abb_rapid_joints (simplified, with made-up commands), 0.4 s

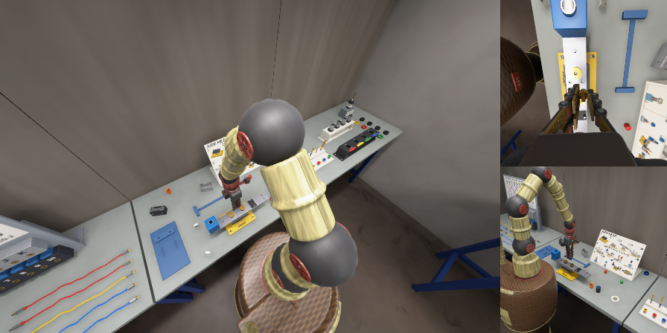R joints 0 -2 40 116 -2 25 -89, 415 -4 1005, 1 -2 -100, 100 2 1, 16. Torso joints 337. Base. Camera 39 150 1822, 52 -35 -78, -55 -84 0
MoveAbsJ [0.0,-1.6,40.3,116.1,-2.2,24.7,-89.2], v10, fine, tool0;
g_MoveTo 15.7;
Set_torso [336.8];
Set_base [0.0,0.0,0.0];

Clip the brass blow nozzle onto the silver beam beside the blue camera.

MoveAbsJ [-12.4,-0.6,41.8,116.4,1.3,22.1,-93.7], v300, fine, tool0;
g_MoveTo 7.5;
